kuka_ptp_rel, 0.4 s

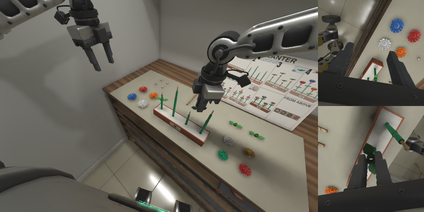R joints 120 18 -122 101 -63 66 146, 419 -60 166, 0 0 -100, -98 -21 0, 15. L joints 108 60 -87 95 -79 107 -63, 439 320 281, 0 0 -100, 98 -17 0, 58. Torso joints 436. Base. Camera 116 20 468, 65 17 -74, 26 -97 0

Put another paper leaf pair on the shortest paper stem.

R: PTP_REL {A1 0.84, A2 -4.38, A3 0.11, A4 -0.86, A5 2.04, A6 -1.63, A7 13.40}
R: GRIP(9.7)
